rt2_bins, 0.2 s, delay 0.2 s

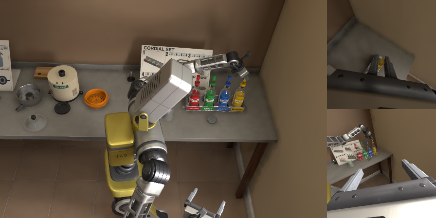R 248 -323 300, 65 75 -16, 76 -64 7, 110. L 677 377 253, 59 11 -80, 18 -98 0, 17. Base. Camera -145 -940 1588, 18 64 -75, 98 -20 6

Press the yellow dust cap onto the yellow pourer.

0 128 128 128 128 128 128 0 128 128 132 128 129 128 182 128 128 128
